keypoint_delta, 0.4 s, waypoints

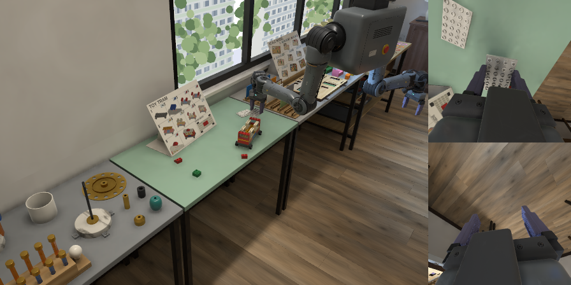R 1216 1003 1924, 0 100 0, 34 0 -94, 94. L 258 980 1871, 0 100 1, 77 0 -64, 57. Base. Camera 1080, 0 54 84, 100 0 0

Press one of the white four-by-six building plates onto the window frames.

R500500500 L479457419499500514501501482 B500500500
